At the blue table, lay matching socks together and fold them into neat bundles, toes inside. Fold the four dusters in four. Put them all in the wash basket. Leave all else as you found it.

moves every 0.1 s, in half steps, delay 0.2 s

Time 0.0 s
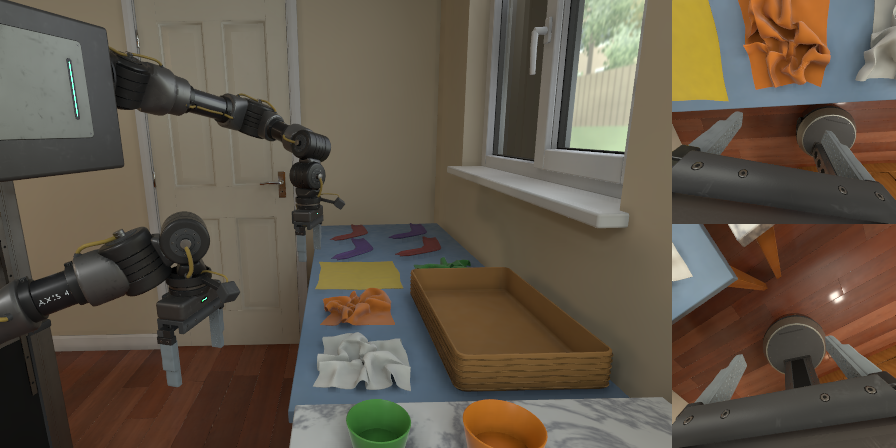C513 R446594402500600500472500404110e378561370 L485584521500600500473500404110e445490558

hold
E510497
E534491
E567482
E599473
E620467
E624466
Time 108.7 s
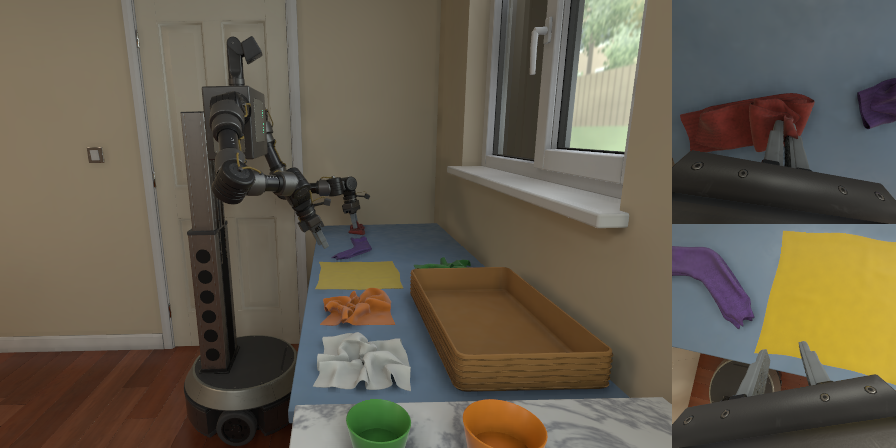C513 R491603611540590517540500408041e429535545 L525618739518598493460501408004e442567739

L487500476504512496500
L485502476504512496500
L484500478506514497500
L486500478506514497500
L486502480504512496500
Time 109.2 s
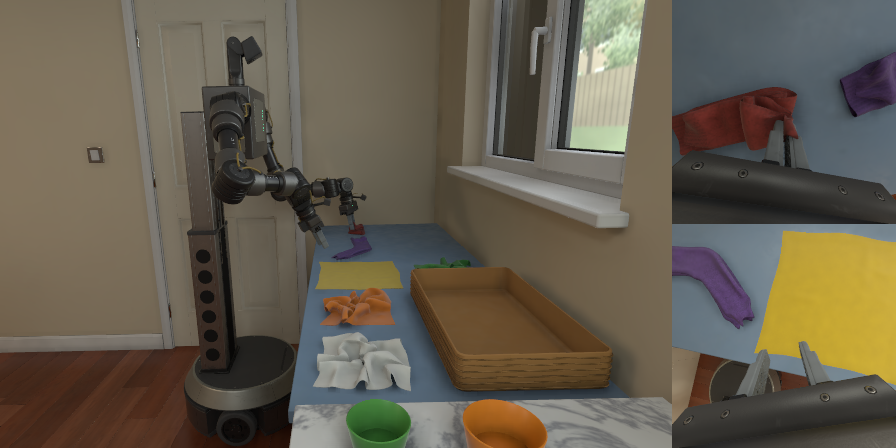C513 R491603611540590517540500408041e429535545 L522618734520598496451506413004e437569741

L488502484502510498500
L491500487502508498500
L495500491
L498500496502502500500
hold
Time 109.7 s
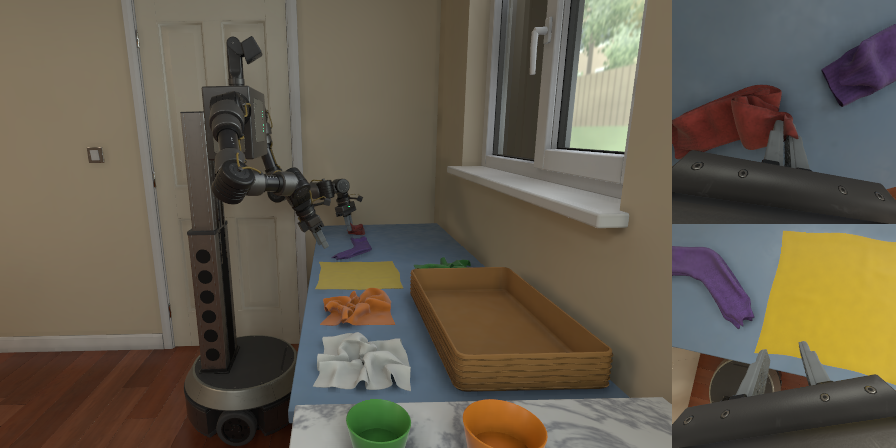C513 R491603611540590517540500408041e429535545 L519618730522598497445510417004e434570742

hold
hold
L500492502498500500500
L502482504494500501500
L503472510492500503500
L504466515490498503500
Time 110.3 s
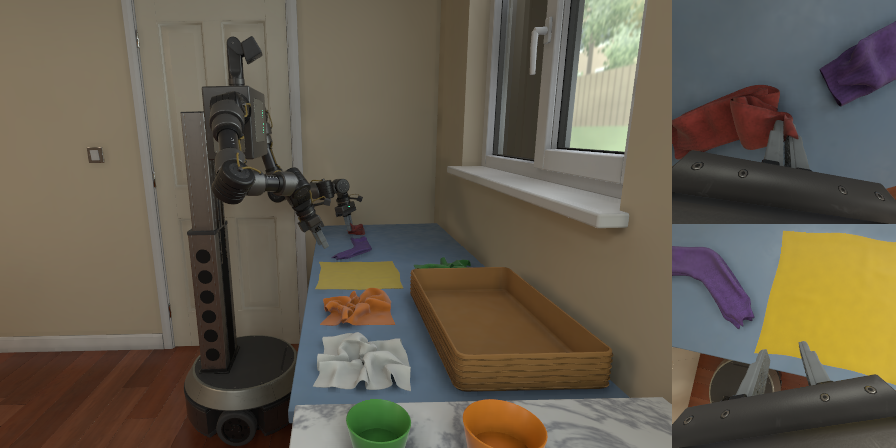C513 R491603611540590517540500408041e429535545 L519617730522598497445509417004e435570743

L508464521490494503500
L509464525489490505500
L510468531489488505500
L512476538487486505500
L514482540488484503500e524492505
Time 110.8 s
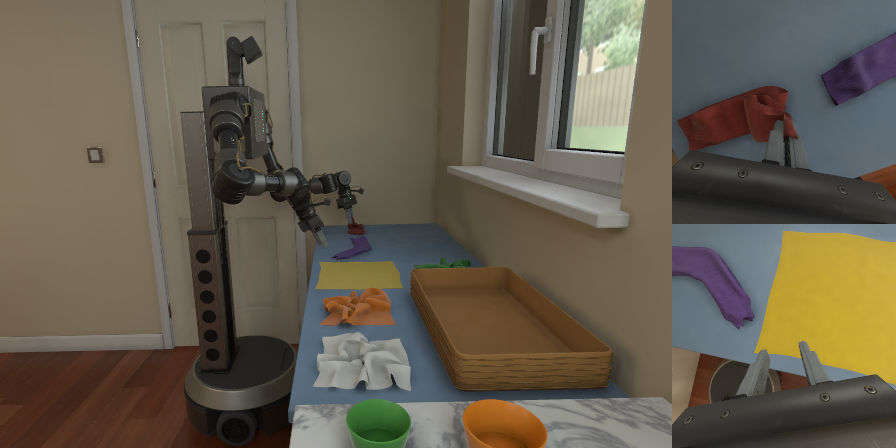C513 R491603611540590517540500408041e429535545 L521608735519598488449500414004e439569745

L513488544490482503500
L513494544490482503500
L515500546490482503500
L513508544490482501500
L513512542490482501500
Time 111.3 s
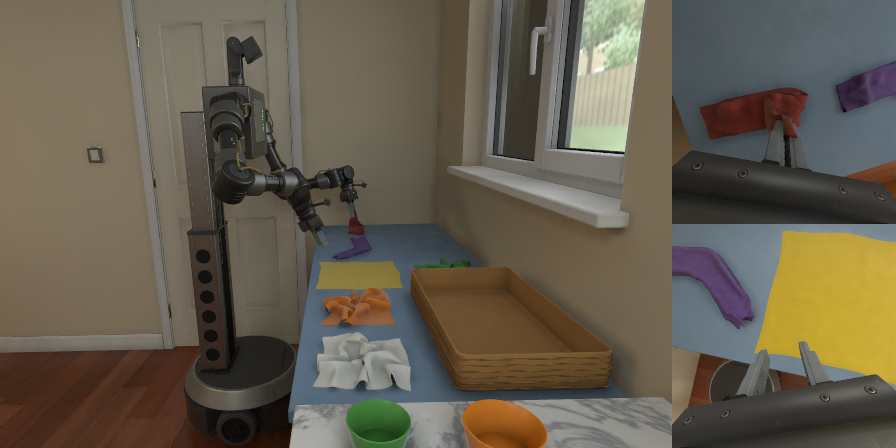C513 R491603611540590517540500408041e429535545 L524605746519596481462489408004e444567745

L514518540490484501500
L512524538490484501500
L510532531488486501500
L507536527488488501500
L506536517490492499500
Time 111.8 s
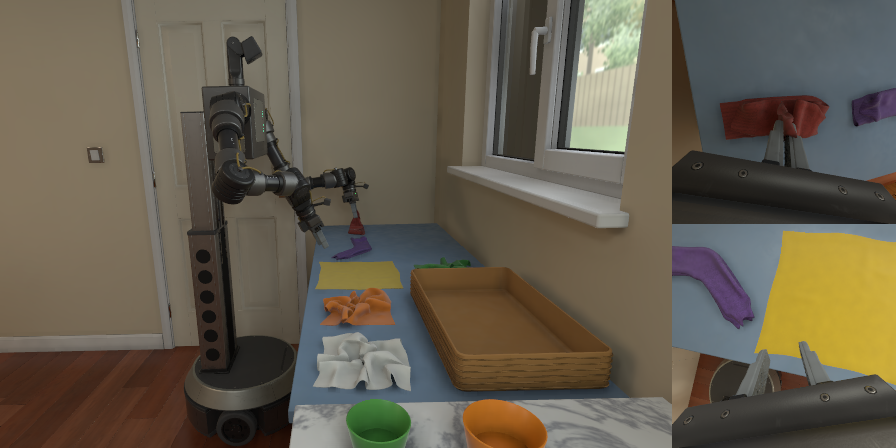C513 R491603611540590517540500408041e429535545 L527609756521594474476479405004e451564739

L503532510492494499500
L501524506494496499500
L500514504496498500500
L500508502
hold
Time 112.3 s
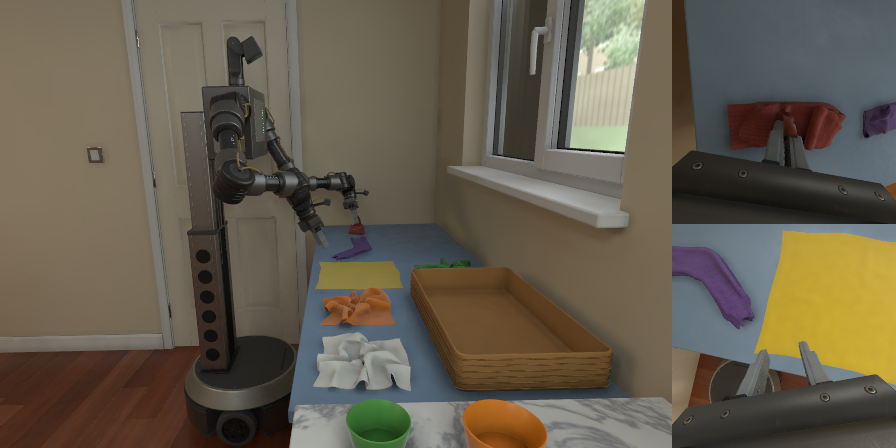C513 R491603611540590517540500408041e429535545 L529617760524591467482471406004e456560735

hold
hold
L500494502500500500540
L500490502500500500540
L500492500500500500540
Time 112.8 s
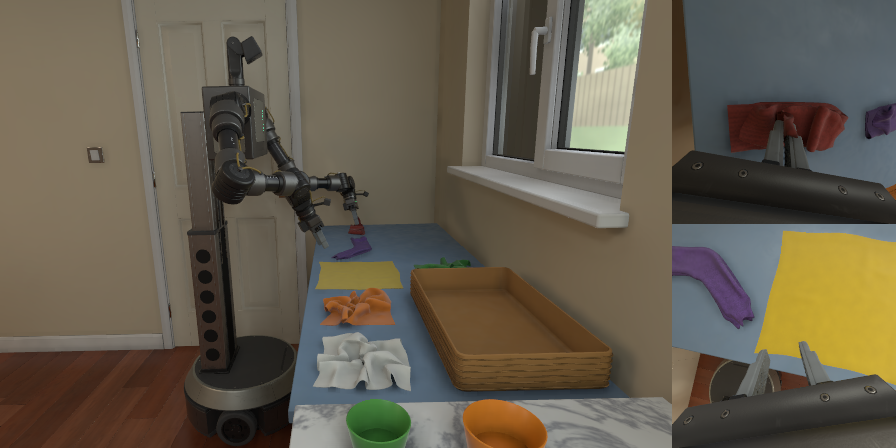C513 R491603611540590517540500408041e429535545 L529618760524591467482471406004e456560735

L500498500500500500540
L500500500500500500532
hold
hold
hold
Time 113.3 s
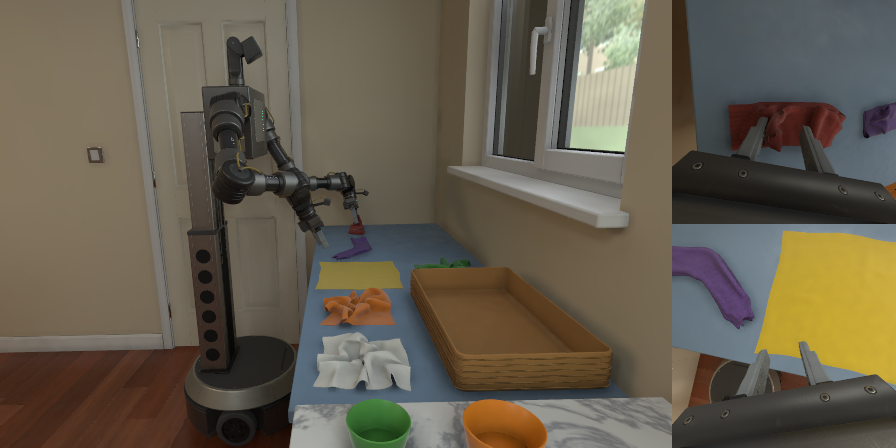C513 R491603611540590517540500408041e429535545 L529617760524591467482471406052e456560736

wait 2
L500490502
L500478502
L500464500
L498460498
L500466500
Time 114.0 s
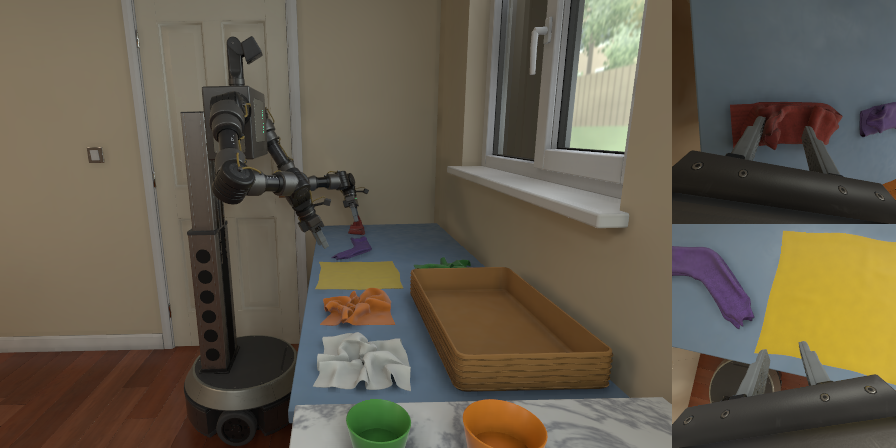C513 R491603611540590517540500408041e429535545 L529613760524592467482471406052e454561737

L500476500
L500488498
L500496500
hold
hold
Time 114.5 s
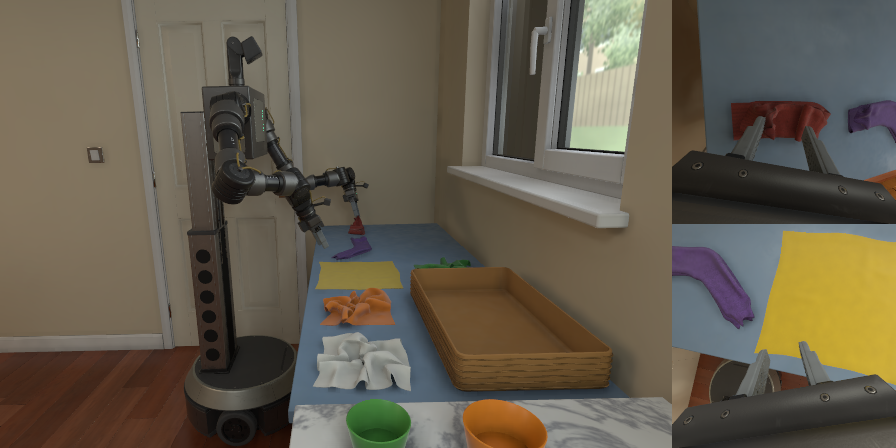C513 R491603611540590517540500408041e429535545 L529607760524591467482471406052e453562740

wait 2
L501494494504498502500
L500486484508496503500
L499482474514496504500
L500482466516496504500
L498492466520502502500
L496502465522512503500
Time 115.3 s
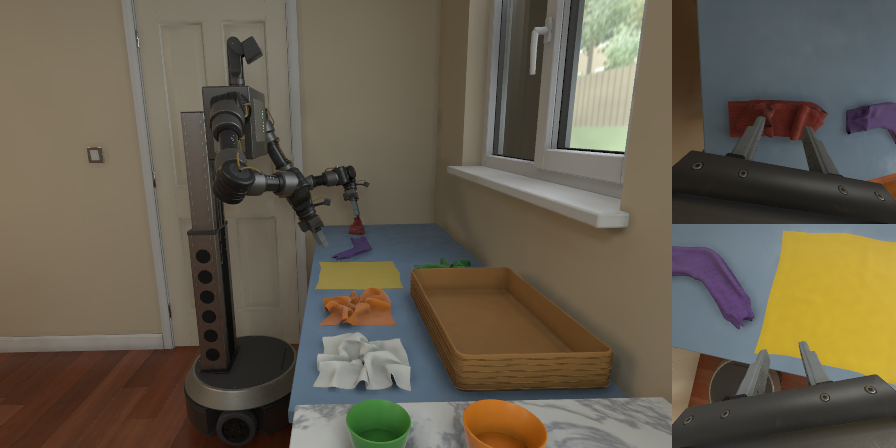C513 R491603611540590517540500408041e429535545 L529604756522594475484478404052e450565744

L494512467522518501500
L495514471520518500500
L495512475516514500500
L496508483512510499500
L497504492506504501500
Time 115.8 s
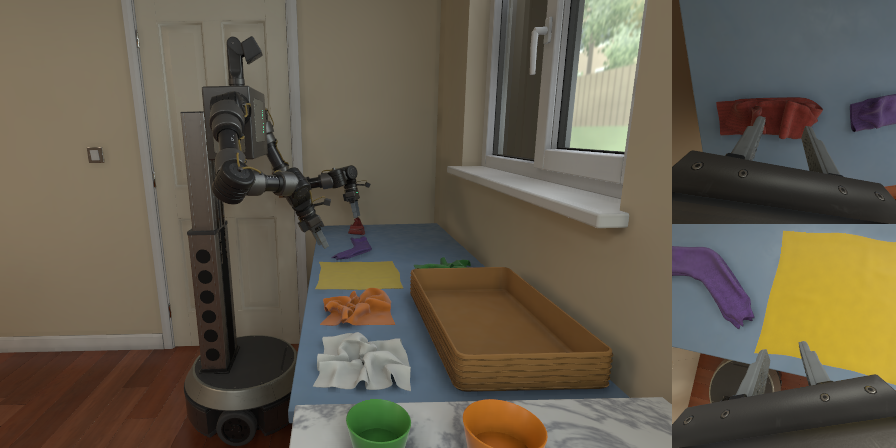C513 R491603611540590517540500408041e429535545 L528606747519598492473497404052e446567749

hold
L500500500500500500500
hold
hold
hold
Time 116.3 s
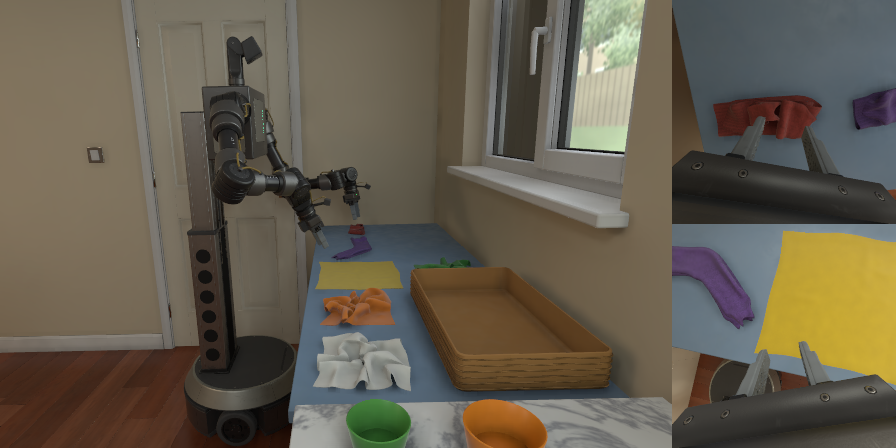C513 R491603611540590517540500408041e429535545 L527607746519598494471500404052e445567750

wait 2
L500506500500500500482
L500516500
L500524500
L500530500
L500532500
